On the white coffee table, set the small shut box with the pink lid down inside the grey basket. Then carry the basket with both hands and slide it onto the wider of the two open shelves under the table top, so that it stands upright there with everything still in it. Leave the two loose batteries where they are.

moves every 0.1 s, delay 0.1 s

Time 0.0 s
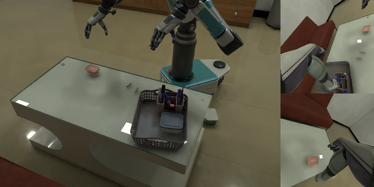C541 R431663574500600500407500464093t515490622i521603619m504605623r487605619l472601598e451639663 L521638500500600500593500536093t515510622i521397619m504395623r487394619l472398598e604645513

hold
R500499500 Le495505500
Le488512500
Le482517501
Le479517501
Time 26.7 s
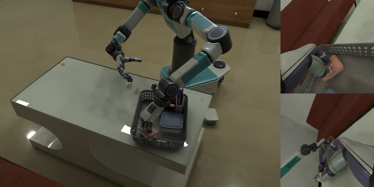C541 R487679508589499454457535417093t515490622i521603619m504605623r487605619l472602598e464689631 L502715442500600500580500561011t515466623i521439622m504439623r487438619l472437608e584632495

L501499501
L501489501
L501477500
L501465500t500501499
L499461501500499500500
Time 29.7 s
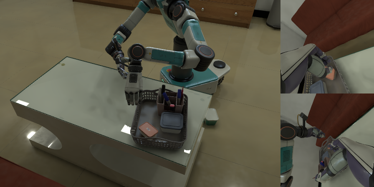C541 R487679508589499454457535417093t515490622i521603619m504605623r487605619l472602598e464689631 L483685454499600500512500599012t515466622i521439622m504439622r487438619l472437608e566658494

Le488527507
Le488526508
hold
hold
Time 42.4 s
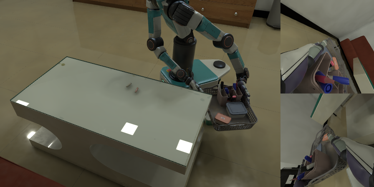C541 R604761555597502477478535409026t555604574i527640593m504649598r482641592l460621580e525720652 L642760541415501447449467580026t555396574i527360593m505350597r483359593l460380581e621690588

R494513502500495497500e511499498 L467517490498504504500m500502502
R497508503499495497500m498488512 L470512491499504504500r500503504
R503503503r500500499 L476508493
R509499503m498488511 L483504495
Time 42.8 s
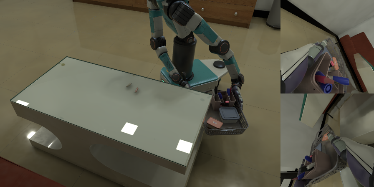C541 R597766554597502474475534409026t555604574i527640593m504649598r482641593l460621580e528720654 L634765538413502450452467581026t555396574i527360592m504351597r482358593l460380581e619693587

Lr500502503
Ll502505506
Ri499485514r500500501
R510498503500493497500 L484502496
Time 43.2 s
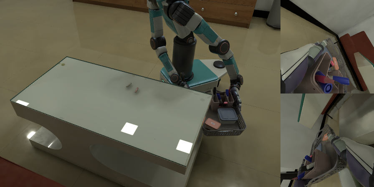C541 R597767554597502474475535409026t555604574i527640593m504649598r482641592l460621580e527720654 L634765538413502450452467581026t555396574i527360592m504351597r482359593l460380581e619693587

R503501501500494497500 L476505494498502504500m500501501
R497504500499495497500i498485514 L469508492r500502502l501504505
R491506498499496497500m498488512r500500499 L463510490498502504500
R485507498499497497500 L456511488499504504500m500502502r500502502l501505506
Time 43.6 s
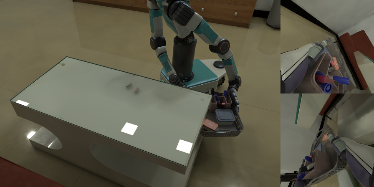C541 R591769553596502472473535410026t555604574i527640592m504649597r482641593l460621580e527720654 L628768537413502451453467582026t555396574i527360592m504351597r482358593l460380581e620692589

R479507497499498497500i499485514 L451511486499505504500r500502501l502506507
R477506497499498497500m499489512 L448509486499506504500
R476504497499499497500 L446507485499507504500m500501502l502506507
R475503498499500497500r500500501e487500494 L444505484499508504500i499503504r501504503
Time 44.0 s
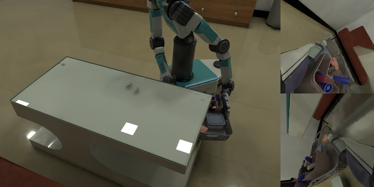C541 R576773551594502465466534412026t555604574i527640592m504649598r482641592l460621580e524720655 L612773533410501457459467585026t555396574i527360592m504351597r482359592l461380582e620692589

R475502497499500497500m499486514 L444504484499509504500m500502503r501503503l501506506
R476502496499500497500m499486513 L444503483499509504500m500501502r501503503l501506506
R476501494499501497500 L444503483499509504500m500502502r500502503
R477501493499501497500i498486513 L443503483499509504500i500502503
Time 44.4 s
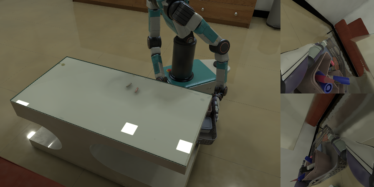C541 R557776549588502453455534417025t555604574i527639593m505649598r482641593l460621580e520721657 L590775526405501468469467589026t555396574i527360592m504350597r483359592l460380582e619693586

R477501492499501497500m498490509r500500499e490498487 L443503483499509504500i500502502l501504504
R478501490498501497500e487497484 L444502482499509503500m500501501l501504504
R478502489498501497500e488497482 L444503482500509503500r501503504
R478502487498501497500i499486513 L444503482500509504500i500503503
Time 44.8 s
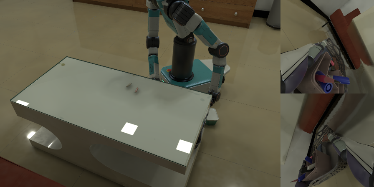C541 R543778546583502445447534422026t555604574i526640592m504649597r482641593l460621580e516720655 L574777520403501478479467592026t555396574i526359592m504350597r482359592l460380581e617696580

R478501486498501497500m499490510 L445503482499508504500l501504504
R479501485498500498500 L447503482499507503500i500502503l501503504
R481501485499499498500r500500501 L449503484500507503500i500503504
R485500486499498498500 L454501486500506504500i500504504m501502503
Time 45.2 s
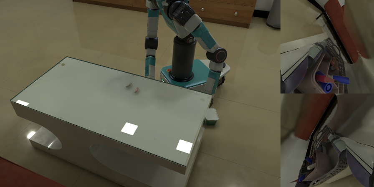C541 R528780541577502436440534428026t555604574i527640592m504650597r482641592l460621580e514719648 L555780513401501488488467594027t555396574i527359591m504350596r482358592l460379580e611701572

R490499487498497498500 L460500489500505504500i500503503l501505506
R495498489498496498500m499489511 L467500492
R500497491498496497500 L472499495500503503500i500504505m500502502
R506497494 L479498498i499504505m500502503r499504505
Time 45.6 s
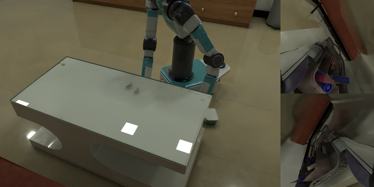C541 R518781537573502432436534431026t555604574i528640592m505650597r482641593l460621580e512717642 L544781508400501493493467594027t555396574i527359591m505350596r483358592l461380581e607704568

Rm498489512 L484497500m499502502
Ri497486514 L486497502m499502502
Rm497488512 Li499505505m499504504
Rm497488512 Lm499504503
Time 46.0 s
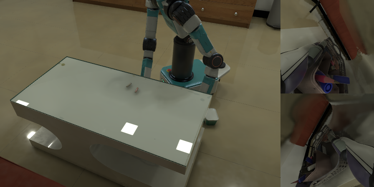C541 R517781537573501432435534432026t555604574i528640592m505650597r482641593l460621580e511717641 L543781507400501493493468594027t555396574i527359591m505350596r483358592l461380581e606705567

Lm499503503
R514497496 L488498502i499504505m499503503l500505506
R514498496i497486513 L489499502m499501502
R510498497m497489512 L490500502
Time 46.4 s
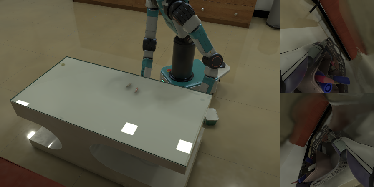C541 R517782536573501431435534432026t555604574i528640592m505650597r482641593l461621580e511717640 L543782507400501493493468594026t555396574i527360592m505350596r483358593l461380581e606705567

R503497497i496486513m496489512 L493499501i499505506m499502503r499504504
R497496497l499500500 L496498499m499503503l500506506
R494495498m497490509 L499498498i498504505
R494495500l499500500 L502498497r498502503
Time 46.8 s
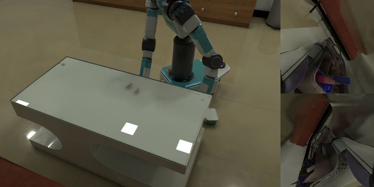C541 R514782536574501433437534431020t555604574i525634599m503644604r482641593l461620581e509715638 L543782507400500493493468594025t555396574i527361594m504352598r483360594l460381583e606705566

R494494504i499496504m500496503l499500499 L504499497m499502502l500503502
R495494507i501499501m501497502 L507499498i499503503m500498498r499500500
R495495510i502502499m501499501l500499500e490503516 L509498500i500499499r501498497l500499500
R498496513i503508493m502507494l500500501 L513498505i501497496l500497498
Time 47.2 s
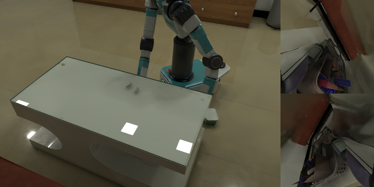C541 R511780538576499435440535428015t555604575i524629603m502638608r482641593l460620581e505716643 L546781506400498494495467594023t555396574i525364598m504352599r481361596l460385586e606704564

R502497517i502509490m502509492 L515498512i501496495l500496496
R506496521i501508491m502507492 L518499521r501499498
R508495527m501503496e506508539 L521498528l500498497
R509493532500499500500i500502497m500503496l500501499 L526497534
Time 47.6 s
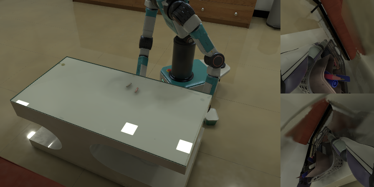C541 R513778548577499436440535428025t555604574i526640593m504647600r482641593l460620581e506719657 L554781514400498494495467594025t555396574i526360593m504351597r483359593l460380582e610702569

R510491537500498500500 L528496539
R511490539499497500500m500502498 L528496542l500499499
R512490541499496500500 L528495542
R511490539500496500500 L528492541
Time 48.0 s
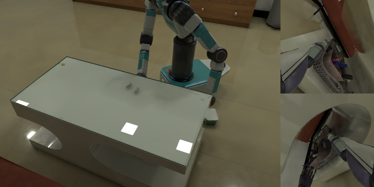C541 R518774562579500438442534426026t555604574i526641592m504650597r482641593l460621580e506720677 L565779529400498494495467594025t555396574i526360592m504351597r483359592l460379581e616697579

R511490538500496499500 L528488540e511486525
R511491534499497499500 L525484535
R509492529499497500500 L520482530
R507494522e496494520 L515484523
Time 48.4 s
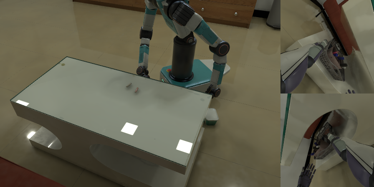C541 R523770578582500442446535423026t555604574i526641592m504650597r482641593l460621580e506717692 L577774545400498494495467594025t555396574i526360592m504351597r483359592l460379580e622690588

R504496517500498500500e495495514 L512487517
R502497511 L507492510
hold
hold
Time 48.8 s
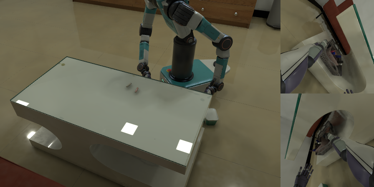C541 R525769585583500444448535422026t555604574i526641592m504650597r482641593l460621580e505715696 L581769552400498494495467594025t555396574i526360592m504351597r483359592l460379580e624686591

hold
hold
R501500500
hold
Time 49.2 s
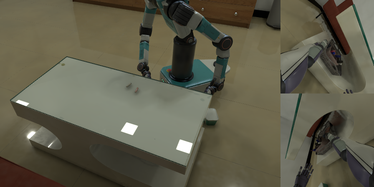C541 R525769585583500444448534422026t555604574i526641592m504650597r482641593l460621580e506715696 L581769552400498494495467594025t555396574i526360592m504351597r483359592l460379580e624686591

R501500500
hold
hold
hold
